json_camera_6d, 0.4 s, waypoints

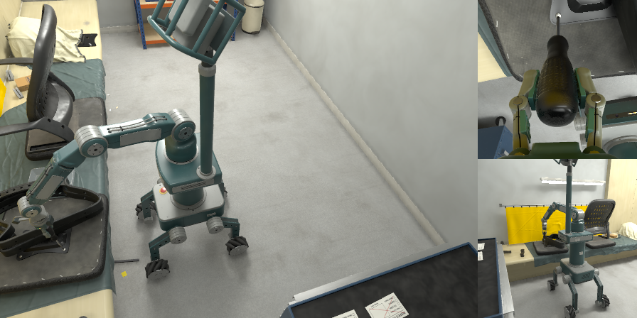R -824 313 1358, -9 65 76, -14 -76 64, 31. Base. Camera 1569, 9 -65 -75
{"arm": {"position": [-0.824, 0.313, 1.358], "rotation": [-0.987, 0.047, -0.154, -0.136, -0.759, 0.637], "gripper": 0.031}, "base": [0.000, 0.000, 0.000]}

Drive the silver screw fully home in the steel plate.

{"arm": {"position": [-0.824, 0.315, 1.359], "rotation": [-0.988, 0.043, -0.149, -0.129, -0.762, 0.635], "gripper": 0.000}, "base": [0.000, 0.000, 0.000]}
